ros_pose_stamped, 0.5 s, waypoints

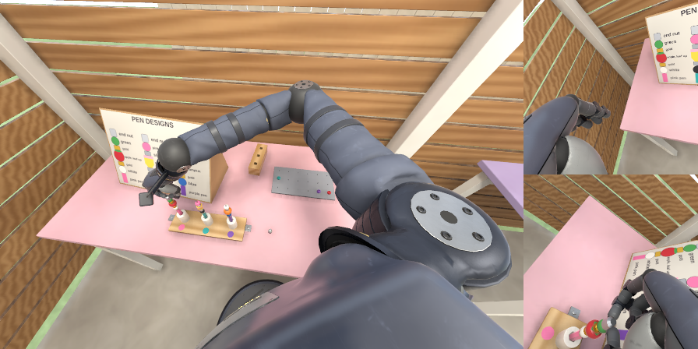R 500 38 157, -1 -1 -100, 75 67 -2, 1, tips 13 35 106, 19 57 108, 6 45 62, -10 43 56, -22 42 51. L 445 353 442, 0 0 -100, -100 0 0, 96, tips 15 12 123, 21 -106 124, 4 -106 125, -13 -107 122, -28 -104 102. Base. Head -34 52. Camera 113 -43 622, 51 -35 -79, -56 -83 0
right_pose: {position: {x: 0.5000, y: 0.0375, z: 0.1568}, orientation: {x: -0.408, y: -0.913, z: 0.008, w: 0.001}}
right_gripper: {position: 0.0005}
right_thumb: {thumb_x: 0.0131, thumb_y: 0.0352, thumb_z: 0.1063}
right_index: {index_x: 0.0188, index_y: 0.0568, index_z: 0.1079}
right_middle: {middle_x: 0.0065, middle_y: 0.0447, middle_z: 0.0624}
right_ring: {ring_x: -0.0100, ring_y: 0.0435, ring_z: 0.0557}
right_little: {little_x: -0.0220, little_y: 0.0422, little_z: 0.0507}
left_pose: {position: {x: 0.4454, y: 0.3530, z: 0.4417}, orientation: {x: 0.707, y: -0.707, z: 0.000, w: 0.001}}
left_gripper: {position: 0.0960}
left_thumb: {thumb_x: 0.0151, thumb_y: 0.0120, thumb_z: 0.1231}
left_index: {index_x: 0.0211, index_y: -0.1057, index_z: 0.1242}
left_middle: {middle_x: 0.0040, middle_y: -0.1062, middle_z: 0.1253}
left_ring: {ring_x: -0.0125, ring_y: -0.1069, ring_z: 0.1215}
left_little: {little_x: -0.0281, little_y: -0.1044, little_z: 0.1022}
base: {forward: 0.0000, left: 0.0000, turn_left: 0.000}
head: {pan: -0.595, tilt: 0.904}

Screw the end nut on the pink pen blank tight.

right_pose: {position: {x: 0.4998, y: 0.0389, z: 0.1567}, orientation: {x: -0.365, y: -0.931, z: 0.009, w: -0.004}}
right_gripper: {position: 0.0000}
right_thumb: {thumb_x: 0.0250, thumb_y: 0.0593, thumb_z: 0.0893}
right_index: {index_x: 0.0238, index_y: 0.0359, index_z: 0.0920}
right_middle: {middle_x: 0.0065, middle_y: 0.0447, middle_z: 0.0623}
right_ring: {ring_x: -0.0101, ring_y: 0.0437, ring_z: 0.0555}
right_little: {little_x: -0.0214, little_y: 0.0414, little_z: 0.0514}
left_pose: {position: {x: 0.4446, y: 0.3537, z: 0.4419}, orientation: {x: 0.707, y: -0.707, z: 0.000, w: 0.001}}
base: {forward: -0.0001, left: 0.0000, turn_left: 0.001}
